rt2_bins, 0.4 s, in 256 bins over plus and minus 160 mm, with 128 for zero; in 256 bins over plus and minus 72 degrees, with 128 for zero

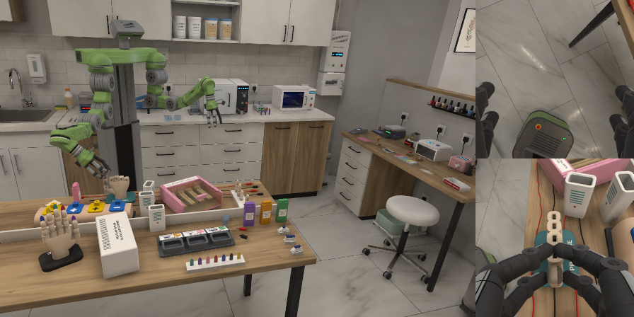R 514 -474 156, 42 55 -72, 80 -61 0, 0, tips 18 -8 144, 18 7 143, -18 15 146, -18 -15 146. L 542 282 261, 27 2 -96, 45 -89 10, 126, tips 18 74 147, 18 -74 147, -18 -74 147, -18 74 147. Base. Camera 1866 -1200 836, -56 74 -38, 78 62 5

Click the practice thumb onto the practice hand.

0 127 128 126 128 128 128 255 128 128 128 128 128 128 128 128 128 128 128 128 128 128 128 128 128 128 0 128 128 128 128 128 128 128 128 128 128 128 128 128 128 128
